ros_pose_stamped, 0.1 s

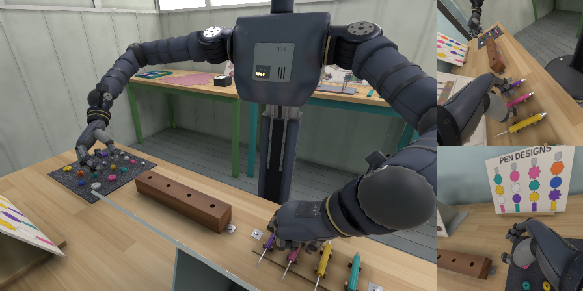R 540 -326 80, 9 74 -67, 97 -21 -10, 32, tips 15 23 124, 24 70 125, 6 70 125, -10 40 66, -21 39 60. L 542 187 34, -17 3 -98, 12 99 1, 26, tips 15 -26 124, 24 -67 125, 6 -68 125, -10 -40 66, -21 -39 60. Base. Camera 885 204 407, -79 -41 -46, -45 89 -3
right_pose: {position: {x: 0.5401, y: -0.3257, z: 0.0804}, orientation: {x: -0.724, y: -0.558, z: -0.286, w: 0.287}}
right_gripper: {position: 0.0319}
right_thumb: {thumb_x: 0.0151, thumb_y: 0.0234, thumb_z: 0.1245}
right_index: {index_x: 0.0239, index_y: 0.0705, index_z: 0.1255}
right_middle: {middle_x: 0.0060, middle_y: 0.0702, middle_z: 0.1254}
right_ring: {ring_x: -0.0097, ring_y: 0.0398, ring_z: 0.0664}
right_little: {little_x: -0.0209, little_y: 0.0390, little_z: 0.0599}
left_pose: {position: {x: 0.5422, y: 0.1870, z: 0.0345}, orientation: {x: -0.059, y: -0.994, z: -0.008, w: 0.087}}
left_gripper: {position: 0.0265}
left_thumb: {thumb_x: 0.0148, thumb_y: -0.0261, thumb_z: 0.1244}
left_index: {index_x: 0.0236, index_y: -0.0674, index_z: 0.1253}
left_middle: {middle_x: 0.0058, middle_y: -0.0676, middle_z: 0.1249}
left_ring: {ring_x: -0.0097, ring_y: -0.0401, ring_z: 0.0664}
left_little: {little_x: -0.0215, little_y: -0.0390, little_z: 0.0599}
base: {forward: 0.0000, left: 0.0000, turn_left: 0.000}

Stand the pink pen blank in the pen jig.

right_pose: {position: {x: 0.5402, y: -0.3256, z: 0.0806}, orientation: {x: -0.724, y: -0.558, z: -0.286, w: 0.287}}
right_gripper: {position: 0.0317}
right_thumb: {thumb_x: 0.0151, thumb_y: 0.0235, thumb_z: 0.1245}
right_index: {index_x: 0.0238, index_y: 0.0704, index_z: 0.1247}
right_middle: {middle_x: 0.0060, middle_y: 0.0701, middle_z: 0.1254}
right_ring: {ring_x: -0.0097, ring_y: 0.0397, ring_z: 0.0663}
right_little: {little_x: -0.0206, little_y: 0.0390, little_z: 0.0601}
left_pose: {position: {x: 0.5406, y: 0.1881, z: 0.0233}, orientation: {x: -0.059, y: -0.995, z: -0.003, w: 0.083}}
left_gripper: {position: 0.0174}
left_thumb: {thumb_x: 0.0147, thumb_y: -0.0310, thumb_z: 0.1243}
left_index: {index_x: 0.0236, index_y: -0.0624, index_z: 0.1253}
left_middle: {middle_x: 0.0058, middle_y: -0.0642, middle_z: 0.1249}
left_ring: {ring_x: -0.0098, ring_y: -0.0409, ring_z: 0.0661}
left_little: {little_x: -0.0205, little_y: -0.0390, little_z: 0.0599}
